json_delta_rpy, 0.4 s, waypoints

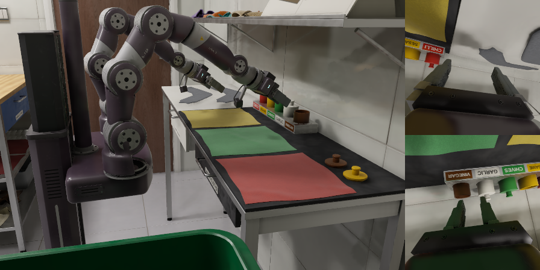R 583 -119 953, 82 11 -56, -13 99 0, 36. L 483 282 934, 80 17 -58, -21 98 0, 94. Base. Camera 1 -1149 1208, 27 91 -31, 96 -29 0

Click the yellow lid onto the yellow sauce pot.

{"right": {"position": {"x": -22.1, "y": -151.7, "z": -9.8}, "rotation": {"roll": -0.2, "pitch": 0.3, "yaw": -16.9}}, "left": {"position": {"x": -0.2, "y": 0.3, "z": 0.1}}, "base": {"forward": -0.1, "left": 0.0, "turn_left": 0.0}}
